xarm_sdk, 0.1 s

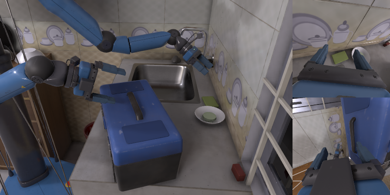R 546 251 271, 40 84 -38, -16 -34 -93, 94. L 522 779 170, 77 30 -56, 39 -92 5, 80. Camera 1089 -86 616, -65 55 -52, 65 76 0
right.set_servo_cartesian([545.6, 251.0, 270.7, -112.0, 0.2, -25.4])
right.set_gripper_position(850)
left.set_servo_cartesian([522.1, 778.5, 169.6, 174.8, -55.8, 27.2])
left.set_gripper_position(723)

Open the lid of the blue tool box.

right.set_servo_cartesian([545.7, 251.1, 270.8, -112.0, 0.2, -25.4])
left.set_servo_cartesian([521.4, 778.2, 148.1, 174.8, -55.8, 27.2])
